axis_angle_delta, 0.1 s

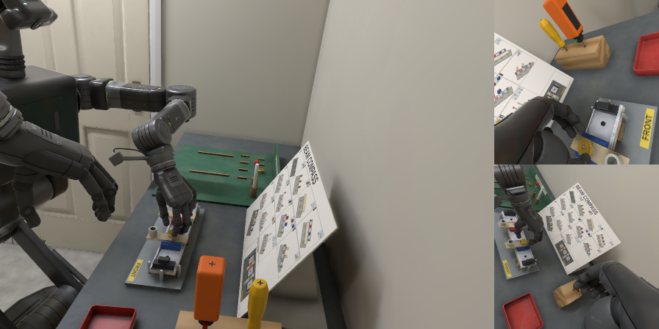R 518 -352 312, 0 0 -100, 64 77 0, 64, tips 14 7 124, 21 86 126, 4 87 126, -13 87 122, -27 89 109. L 518 -62 95, 0 1 -100, -91 42 1, 29, tips 15 -26 124, 24 -70 126, 6 -70 125, -10 -40 65, -21 -40 59. Base. Camera 846 -651 593, -23 87 -43, 94 31 11

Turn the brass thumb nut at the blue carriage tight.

right position: 0.0 0.0 0.0; rotation: -0.18 -0.98 0.09 0.1; gripper: 6.4; thumb: 0.0 0.0 0.0; index: 0.0 0.0 0.0; middle: 0.0 0.0 0.0; ring: 0.0 0.0 0.0; little: 0.0 0.0 0.0
left position: 0.4 0.1 -0.5; rotation: 0.01 -0.02 1.00 26.5; gripper: 3.2; thumb: 0.0 0.2 0.0; index: 0.0 0.0 0.0; middle: 0.0 0.0 0.0; ring: 0.0 0.0 0.1; little: 0.0 0.0 0.0
base: 0.0 0.0 0.0
